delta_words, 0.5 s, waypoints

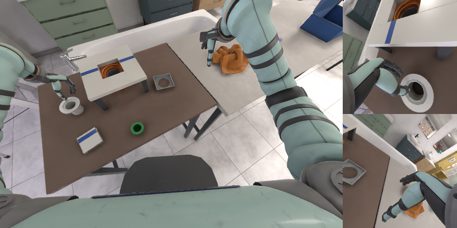R 140 299 401, 0 100 0, -6 0 100, 81, tips 13 -10 103, 18 89 104, 3 90 105. L -448 424 296, -4 93 -37, -9 -37 -92, 33, tips 12 -16 105, 17 -62 105, 3 -62 105. Base. Camera 1309, 1 90 43, 100 -1 0

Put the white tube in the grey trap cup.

R right 0 tipaway 0t500500500 L right 1 down 30 near 2 close 10t500494500i500508500m500504500 B500500500
